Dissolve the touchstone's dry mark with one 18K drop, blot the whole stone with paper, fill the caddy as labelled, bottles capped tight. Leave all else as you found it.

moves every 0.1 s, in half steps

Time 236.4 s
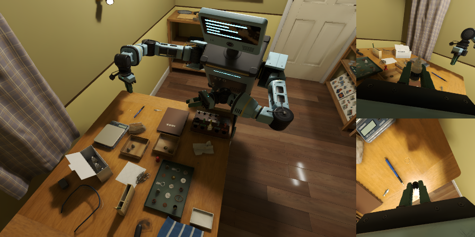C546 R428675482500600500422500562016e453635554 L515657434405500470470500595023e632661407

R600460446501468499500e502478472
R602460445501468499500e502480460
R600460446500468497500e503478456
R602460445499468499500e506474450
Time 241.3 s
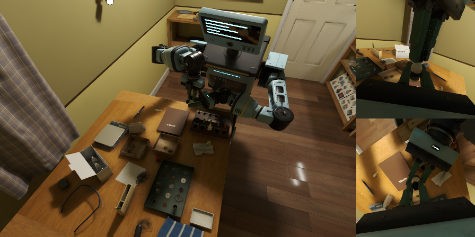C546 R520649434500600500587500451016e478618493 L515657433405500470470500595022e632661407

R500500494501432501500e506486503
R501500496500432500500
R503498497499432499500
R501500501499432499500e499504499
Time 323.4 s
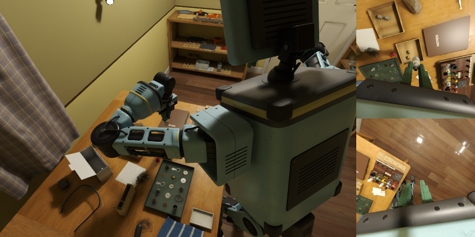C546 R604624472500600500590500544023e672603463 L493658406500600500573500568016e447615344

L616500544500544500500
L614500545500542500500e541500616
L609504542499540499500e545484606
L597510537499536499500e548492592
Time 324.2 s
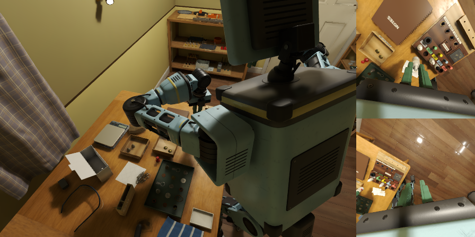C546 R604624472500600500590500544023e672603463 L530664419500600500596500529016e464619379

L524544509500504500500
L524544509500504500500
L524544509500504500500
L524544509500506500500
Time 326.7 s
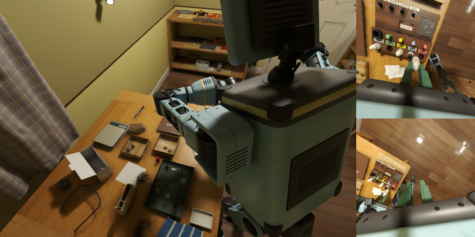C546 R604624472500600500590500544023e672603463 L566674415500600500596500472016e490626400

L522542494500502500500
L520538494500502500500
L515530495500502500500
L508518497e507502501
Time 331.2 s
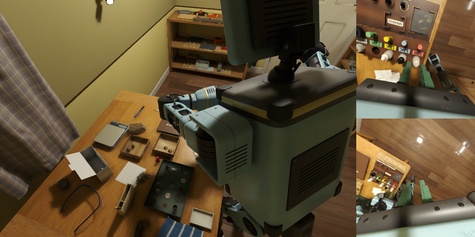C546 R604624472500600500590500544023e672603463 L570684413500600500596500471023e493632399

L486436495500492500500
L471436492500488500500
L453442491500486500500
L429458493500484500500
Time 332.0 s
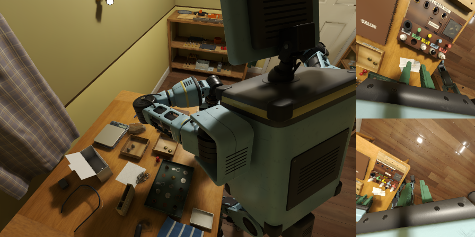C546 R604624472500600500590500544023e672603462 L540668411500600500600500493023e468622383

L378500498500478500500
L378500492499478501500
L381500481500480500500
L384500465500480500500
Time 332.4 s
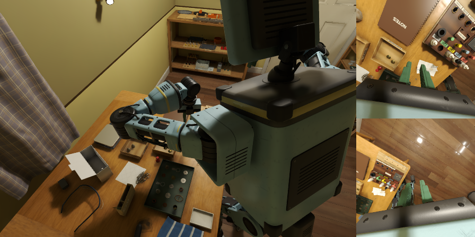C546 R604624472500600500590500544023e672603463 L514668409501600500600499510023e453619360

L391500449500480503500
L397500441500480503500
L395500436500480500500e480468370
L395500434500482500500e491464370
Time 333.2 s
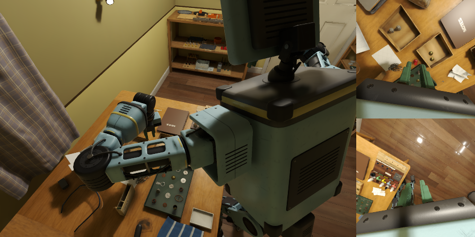C546 R604624472500600500590500544023e672603462 L467668384500600500592500538023e448607308

L388498444500478500500
L390500448500478500500
L388500449499478501500
L387500448499476501500
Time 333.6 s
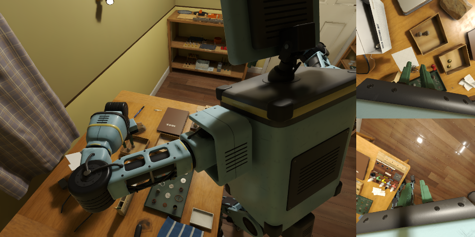C546 R604624472500600500590500544023e672603462 L443668372500600500585500553023e453602295

L388500449500476500500
L397504452500478500500
L411510460499482501500
L433522472500486503500
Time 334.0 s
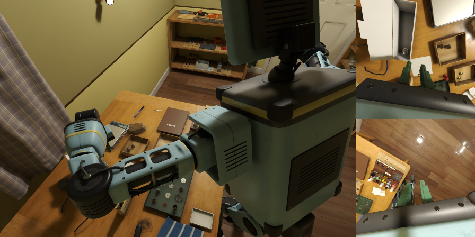C546 R604624472500600500590500544023e672603462 L423668363501600500576499565023e454601293

L456534483500490503500
L470540488500494500500
L474542492500496500500
L480534495499496501500
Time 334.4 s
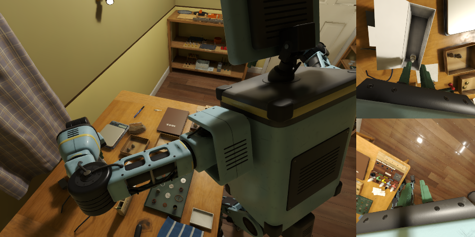C546 R604624472500600500590500544023e672603462 L413676359501600500572499570023e453602295

L487524496
L494512497501498501500
L499504499
L500500500500500500500
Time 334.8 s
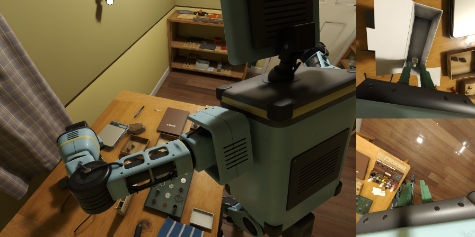C546 R604624472500600500590500544023e672603462 L411680358500600500570500571023e452603296

hold
L499500501
L501502499
L507504493
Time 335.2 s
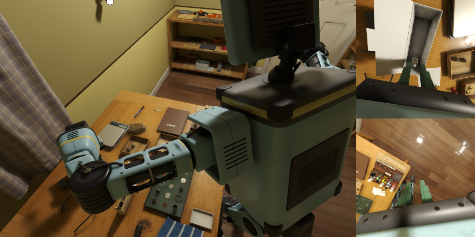C546 R604624472500600500590500544023e672603462 L411680358500600500570500571023e452603296

L512508487
L515514484
L514520485
L508524491
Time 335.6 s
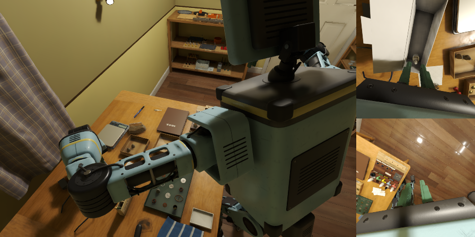C546 R604624472500600500590500544023e672603462 L414683355500600500570500571023e453602294

L503524497
L501526499
L499522499
L500518500
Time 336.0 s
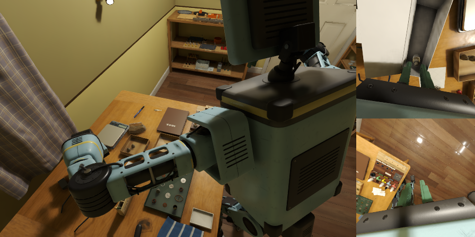C546 R604624472500600500590500544023e672603462 L414689355500600500570500571023e453603295

L501510501
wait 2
L500500500
L499502499
L500506497
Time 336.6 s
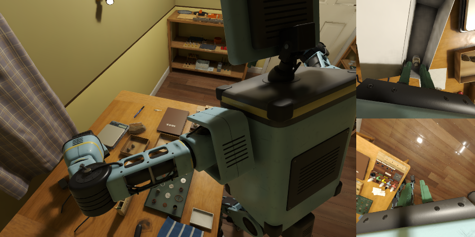C546 R604624472500600500590500544023e672603462 L414690355500600500570500571023e453603295

L501508499
L500510500
L500512500
L500512500
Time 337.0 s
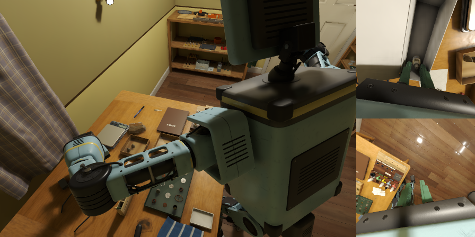C546 R604624472500600500590500544023e672603462 L414692355500600500570500571023e453604296

L500500500
hold
hold
hold
hold
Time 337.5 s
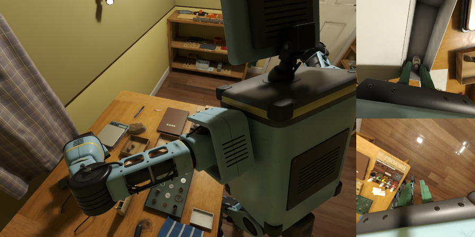C546 R604624472500600500590500544023e672603462 L414692355500600500570500571023e453604296

hold
L499498499500502500484
L499494499
hold
hold
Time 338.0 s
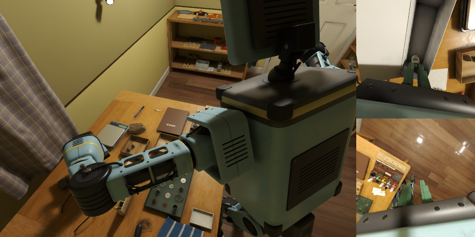C546 R604624472500600500590500544023e672603462 L414691355500600500571500570011e453603295

hold
L499496501
L497494500
L493494502
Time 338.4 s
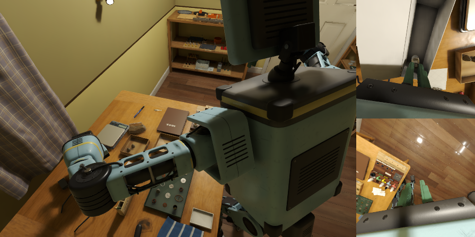C546 R604624472500600500590500544023e672603462 L414690355500600500571500570011e453603295

L492498503
L496502502
L500506500
hold
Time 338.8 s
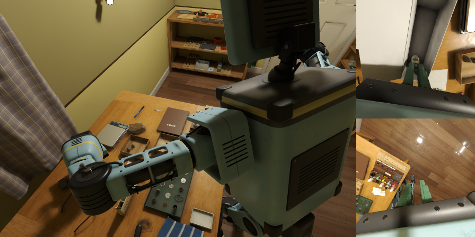C546 R604624472500600500590500544023e672603463 L413691355500600500571500570010e452604296

L500502500
hold
hold
L500500500500500500511
hold
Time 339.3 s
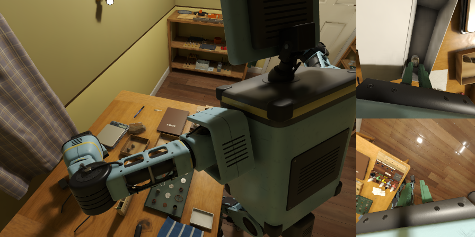C546 R604624472500600500590500544023e672603462 L413691355500600500571500570021e452604296

hold
hold
hold
L500502500
L501506501
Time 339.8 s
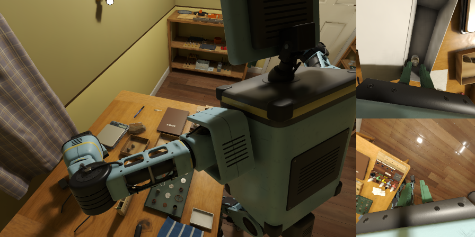C546 R604624472500600500590500544023e672603462 L413691355500600500571500570021e452604296

L503510500
L500510500
L500510500
L500500500
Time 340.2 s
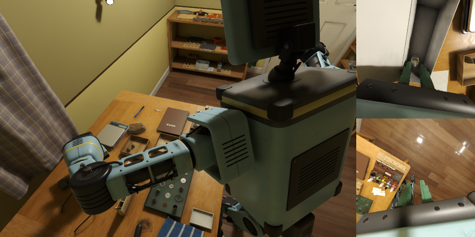C546 R604624472500600500590500544023e672603462 L413692355500600500571500571022e452604296

hold
hold
hold
hold
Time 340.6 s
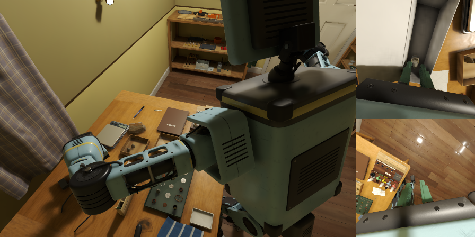C546 R604624472500600500590500544023e672603462 L413692355500600500571500570022e452604296

hold
L500500500500500500497
L499500501
L497502503500498500500
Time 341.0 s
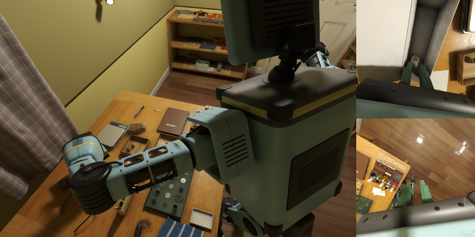C546 R604624472500600500590500544023e672603462 L413692355500600500571500570019e452604296

L497504503
L500508503
L501510501
L500500500
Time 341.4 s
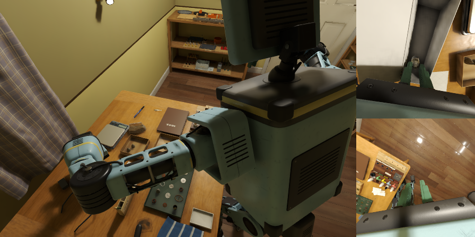C546 R604624472500600500590500544023e672603462 L413693355500600500570500571019e452605297

hold
hold
hold
hold
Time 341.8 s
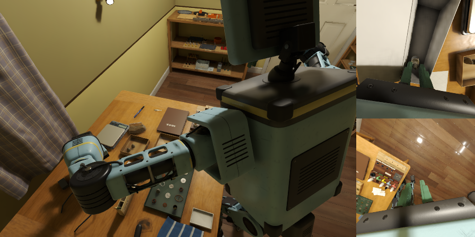C546 R604624472500600500590500544023e672603462 L413692355500600500570500571019e452604297

hold
L500500500501500501503
hold
L499500499
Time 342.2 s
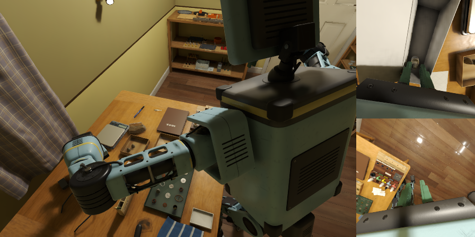C546 R604624472500600500590500544023e672603463 L413692355499600500570500571022e452604296

hold
L499504499
L500506500
L500506500
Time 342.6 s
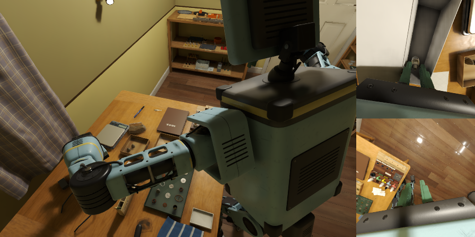C546 R604624472500600500590500544023e672603462 L412693355499600501570500571021e452604296

L500506500
hold
L500502500
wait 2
L500500500500500500489
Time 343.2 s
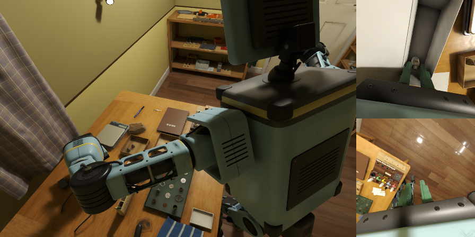C546 R604624472500600500590500544023e672603462 L412694355499600500570500571021e452605297

hold
hold
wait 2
L501500499
hold
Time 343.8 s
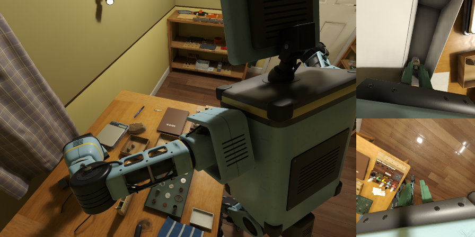C546 R604624472500600500590500544023e672603462 L412694355499600501570500571015e452605297

L499496499
L499484499
L500468500
L501454501
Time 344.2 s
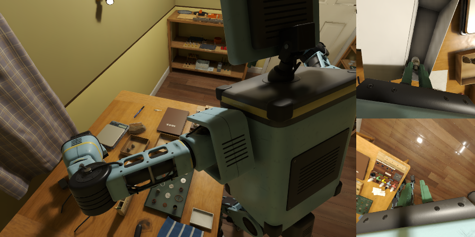C546 R604624472500600500590500544023e672603463 L412689355499600500570500571015e453603296

L500442500
L500436500
L503438500
L506436503499504499500
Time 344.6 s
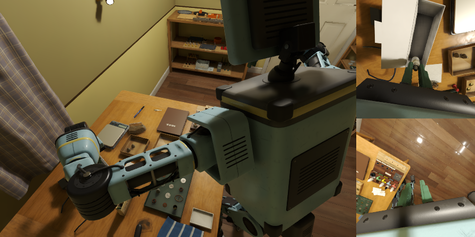C546 R604624472500600500590500544023e672603463 L413675355499600500571500571015e454600292

L509430505499508499500
L520432511500514500500
L534434519501520499500
L556446528500526500500
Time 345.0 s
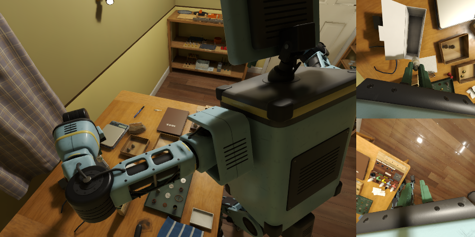C546 R604624472500600500590500544023e672603463 L418661358500600501579500562015e456598290

L579468542500534500500
L596486553499538499500
L606496559500540497500
L609500562501542499500
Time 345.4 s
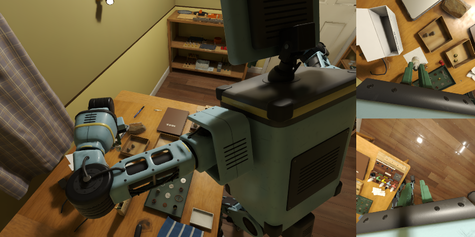C546 R604624472500600500590500544023e672603462 L440658369500600501593500537015e455598291

L611502564500542500500
L608502566499540499500
L604502571500540497500
L602502575501540499500e474538594
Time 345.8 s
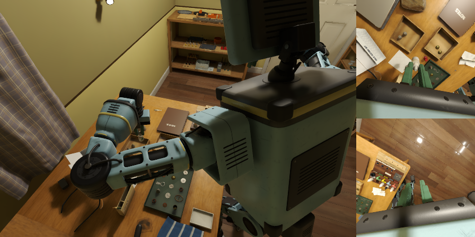C546 R604624472500600500590500544023e672603462 L463658384500600501600500506015e449606304

L600500578500540500500
L598498577500540500500
L602502572500542500500
L605500566501540499500
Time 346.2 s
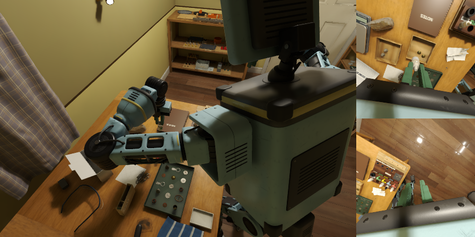C546 R604624472500600500590500544023e672603462 L485658399500600501597500475015e446614329

L610500558501540499500e516524623
L614502548500540500500
L620500545500540500500e533508622
L617502542501538499500e541494616
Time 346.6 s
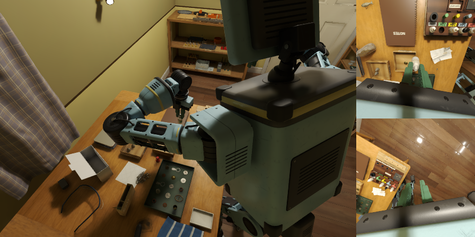C546 R604624472500600501590500544023e672603463 L510658410500600501585500448015e451618356

L611504539501536499500e547496608
L593514533499530499500
L569524526499522499500
L544534520501514499500
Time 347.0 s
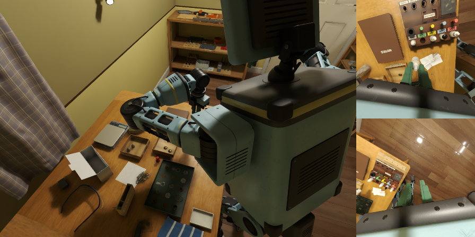C546 R604624472500600500590500544023e672603463 L528662416501600500573500432015e461620376

L530542515501508499500
L526546513
L524546512500504500500
L524546512
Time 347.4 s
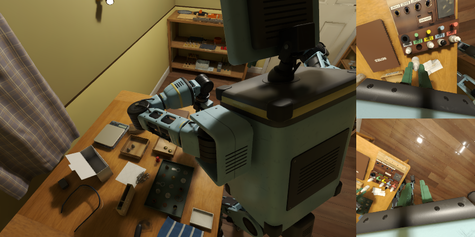C546 R604624472500600500590500544023e672603463 L534671419501600500571500429015e466625380

L523546514500504500500
L523546514500504500500
L522542512501504499500
L519536509503504500500
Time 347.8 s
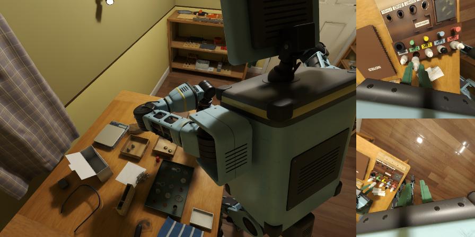C546 R604624472500600500590500544023e672603463 L539681422501600500569500427015e471631382

L513524507
L509514503500502500500
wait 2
L499500501
hold
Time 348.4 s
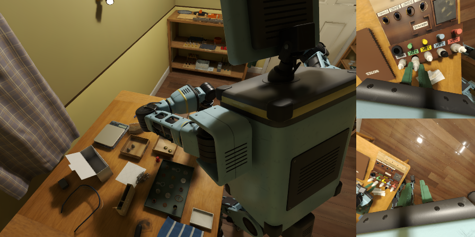C546 R604624472500600500590500544023e672603463 L540684422501600501568500426015e472633383

L499502501
L497506500
L496508499
L499506499
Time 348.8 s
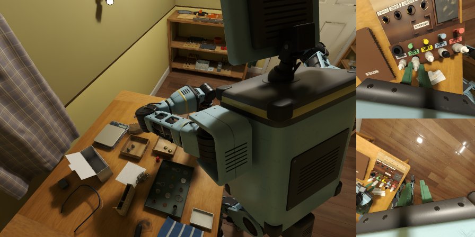C546 R604624472500600500590500544023e672603463 L540685422501600501568500427015e472633383

L500506500
L503508503
L503510503
L501512501
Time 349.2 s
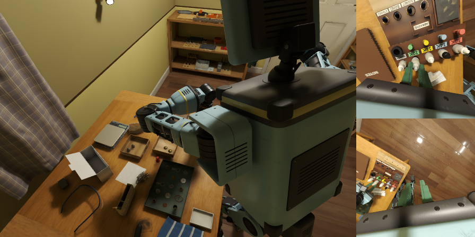C546 R604624472500600501590500544023e672603463 L540686423501600501568500426015e472633383

L499500499
hold
hold
hold
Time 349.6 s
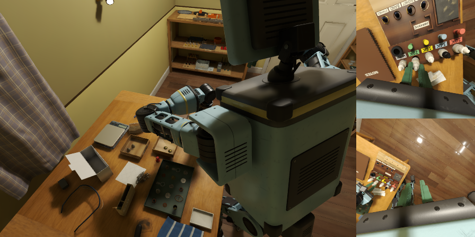C546 R604624472500600500590500544023e672603463 L540685423501600501568500427015e472633383

hold
hold
L501494501499500501500
L500490500
L500492500
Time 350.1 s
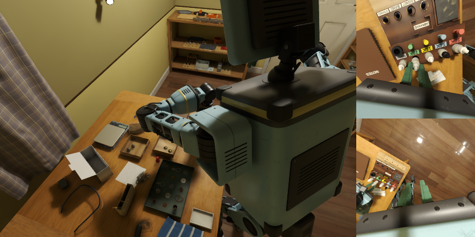C546 R604624472500600500590500544023e672603463 L540684423500600500568500427015e473633383

L500496500
hold
hold
hold
L503502500
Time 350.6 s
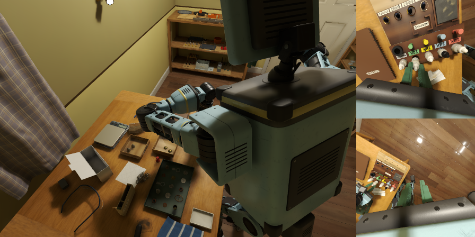C546 R604624472500600500590500544023e672603463 L540684423500600500568500427015e473633383

L504504501
L504504501
L501504501
L500508500
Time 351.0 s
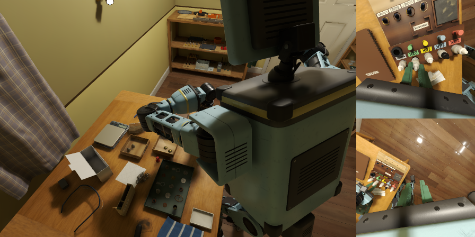C546 R604624472500600500590500544023e672603463 L541685423500600500568500427015e473633384

L500510500
L500510500
L500512500
L500500500
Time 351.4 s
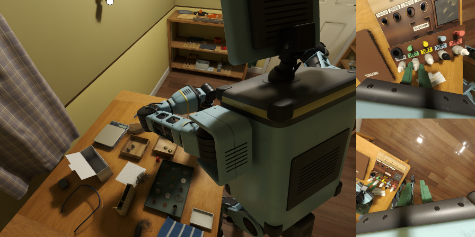C546 R604624472500600500590500544023e672603463 L541686423501600501568500426015e473634384

hold
L499500499
hold
hold
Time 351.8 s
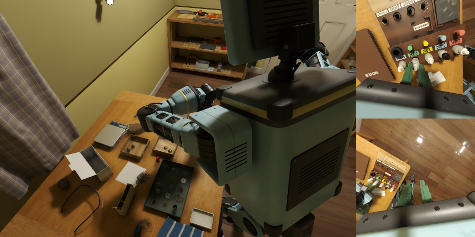C546 R604624472500600500590500544023e672603463 L541686423500600501568500427015e473634383

hold
L501494499
L501490499
L500490500
hold
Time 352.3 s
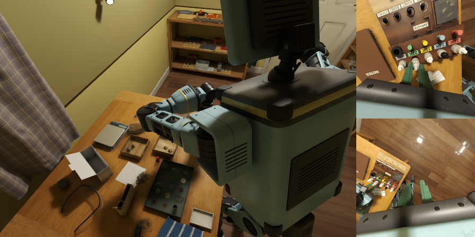C546 R604624472500600500590500544023e672603463 L541684423500600500568500426015e473633384

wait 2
L500502500
hold
L500504500
L501504501
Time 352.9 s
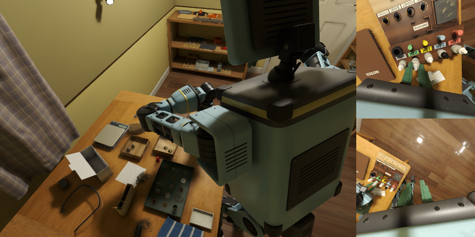C546 R604624472500600500590500544023e672603463 L541684423500600500568500427015e473633384

L500506500
L500508500
L500510500
L500512500
